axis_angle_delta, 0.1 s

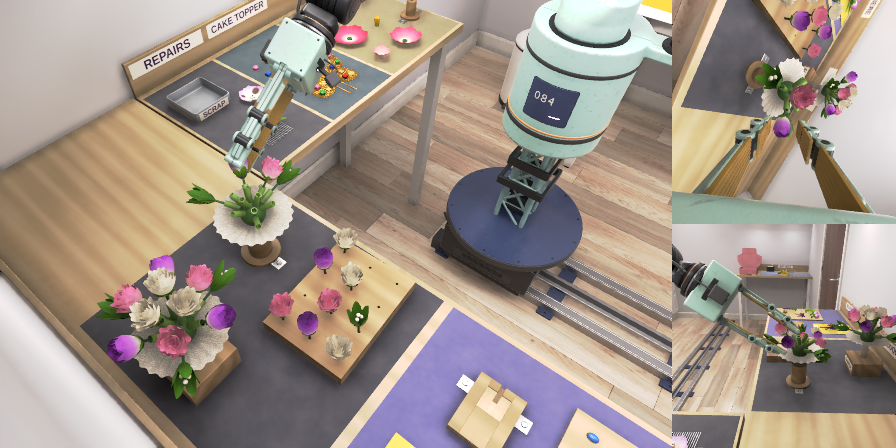R 938 -303 185, 83 3 -56, 51 37 77, 51. Camera 1332 248 778, -49 -41 -77, -64 77 -1

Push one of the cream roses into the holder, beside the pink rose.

position: -2.8 0.2 1.9; rotation: -0.97 0.25 -0.02 0.5
